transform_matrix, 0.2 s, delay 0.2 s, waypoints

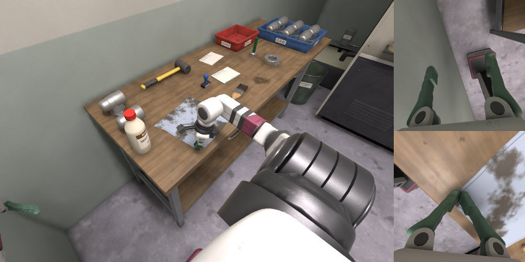R 398 -369 15, 15 10 -98, 62 -79 1, 2. L 559 215 68, 0 0 -100, 0 -100 0, 100. Camera 98 -51 627, 45 -47 -76, -72 -69 0
right matrix: 0.774 0.616 0.145 0.398 0.608 -0.788 0.100 -0.369 0.176 0.011 -0.984 0.015; gripper: 0.002
left matrix: 1.000 -0.001 0.004 0.559 -0.001 -1.000 -0.003 0.215 0.004 0.003 -1.000 0.068; gripper: 0.100

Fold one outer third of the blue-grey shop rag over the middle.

right matrix: 0.773 0.619 0.137 0.432 0.609 -0.785 0.111 -0.392 0.177 -0.002 -0.984 0.035; gripper: 0.000
left matrix: 1.000 0.000 0.000 0.562 0.000 -1.000 0.001 0.212 0.000 -0.001 -1.000 0.067
